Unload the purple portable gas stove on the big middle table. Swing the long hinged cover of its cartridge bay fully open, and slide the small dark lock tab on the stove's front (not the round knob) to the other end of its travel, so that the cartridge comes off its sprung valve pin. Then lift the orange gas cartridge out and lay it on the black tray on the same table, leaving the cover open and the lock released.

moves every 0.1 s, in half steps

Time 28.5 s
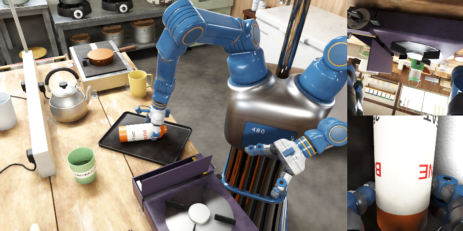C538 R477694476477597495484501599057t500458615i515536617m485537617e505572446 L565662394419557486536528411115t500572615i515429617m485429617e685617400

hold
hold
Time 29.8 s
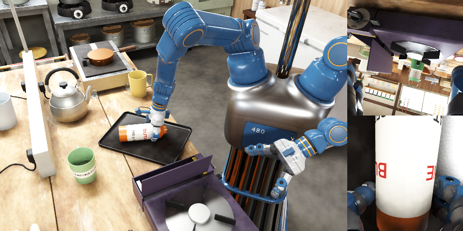C538 R477695476477597496484500599062t500455615i515540618m484540617e505574445 L565662394419557486536528411115t500572615i515429617m485429617e685617401

Rt500491500i500513499m500511500
Rt500486500i501518499m500515500
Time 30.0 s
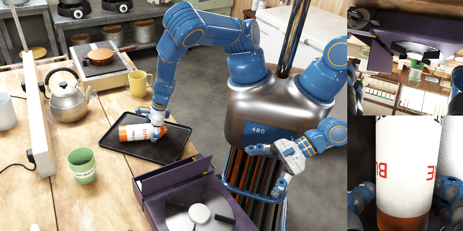C538 R477695476477597496484500599071t500451615i515545618m484545618e505574445 L565662394419557486536528411115t500572615i515429617m485429617e685617401

Rt500490501i501514500
hold
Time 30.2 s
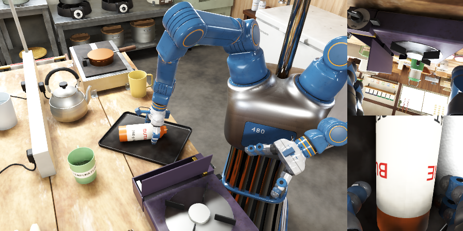C538 R477695476477597496484500599087t500444616i515554618m484553618e505574445 L565662394419557486536528411115t500572615i515429617m485429617e685617401

Ri500503500
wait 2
R500498500
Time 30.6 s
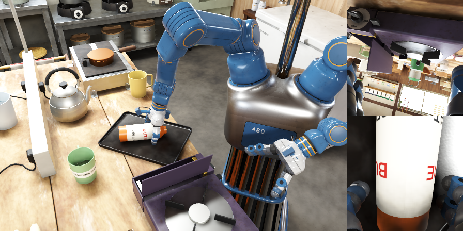C538 R477695476477597496484500599090t500442616i515556618m484555617e505574445 L565662394419557486536528411115t500572615i515429617m485429617e685617401

R500488502
R502478502
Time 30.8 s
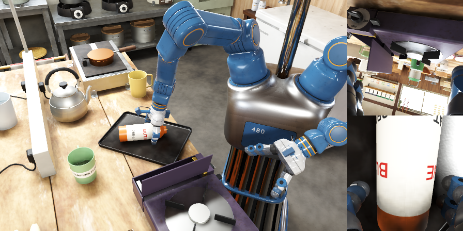C538 R477694476477597496484500599090t500442616i515556618m484555617e505572445 L565662394419557486536528411115t500572615i515429617m485429617e685617401

R502470500
R502464500
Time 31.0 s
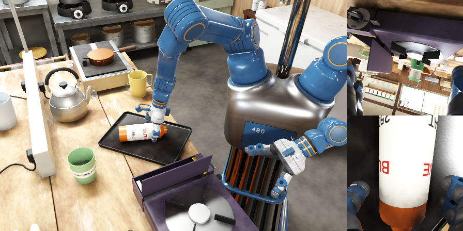C538 R477691476477597496484500599090t500442616i515556618m484555617e506569446 L565662394419557486536528411115t500572615i515429617m485429617e685617401

R504452502
R504436502
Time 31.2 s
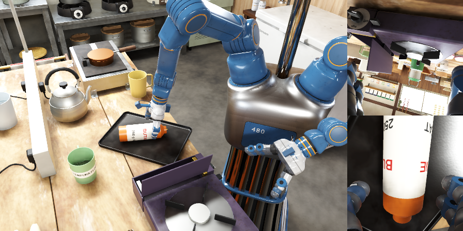C538 R478686476477597496484500599090t500442616i515556618m484555617e508563449 L565662394419557486536528411115t500572615i515429617m485429617e685617401

R504418502
R504408502
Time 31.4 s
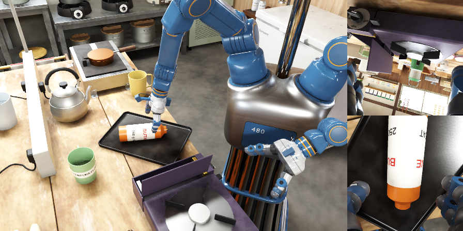C538 R478677476477597496484500599090t500442616i515556618m484555617e511553456 L565662393419557486535528411115t500572615i515429617m485429617e685617401

R504406502
R504408502
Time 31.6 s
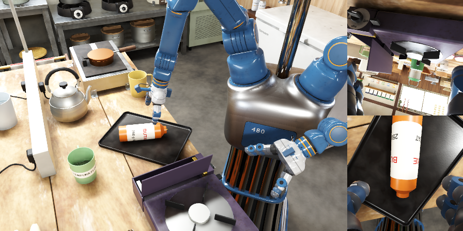C538 R479667476477597496484500599090t500442616i515556618m484555617e515541468 L565662394419557486535528411115t500572615i515429617m485429617e685617401

R502432502
R500468502
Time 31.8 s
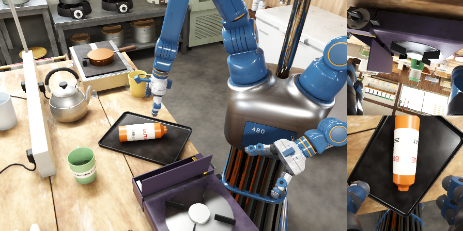C538 R479658476477597496484500599090t500442616i515556618m484555617e518533485 L565662394419557486535528411115t500572615i515429617m485429617e685617401

hold
hold
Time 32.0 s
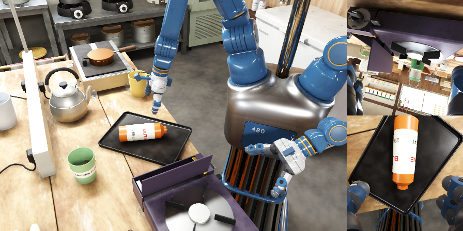C538 R479657476477597496484500599090t500442616i515556618m484555617e518533488 L565662394419557486536528411115t500572615i515429617m485429617e685617401

hold
hold
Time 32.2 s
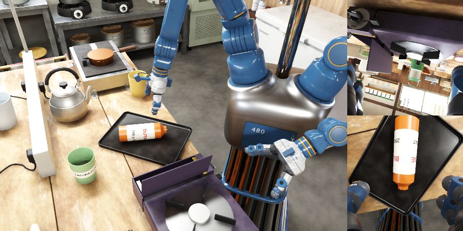C538 R479658476477597497484500599090t500442616i515556618m484555617e518533488 L565662393419557486536528411115t500572615i515429617m485429617e685617401

hold
hold
